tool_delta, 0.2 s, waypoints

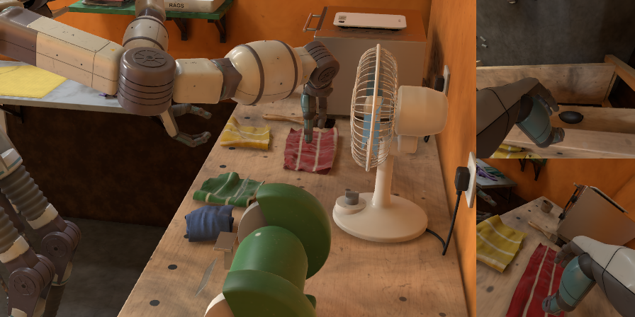R 206 692 1704, 0 100 2, 27 -2 96, 84, tips 21 6 153, 30 110 154, 5 111 154. L -99 796 1985, 96 17 22, 8 -93 37, 39, tips 21 -28 153, 30 -88 154, 6 -88 154. Base. Camera 1614, 0 42 91, 100 -1 0

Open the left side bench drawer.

R501505514500500487501t500500500i500500500m500500500 L517469512498486520499t500500500i500500500m500500500 B500500500
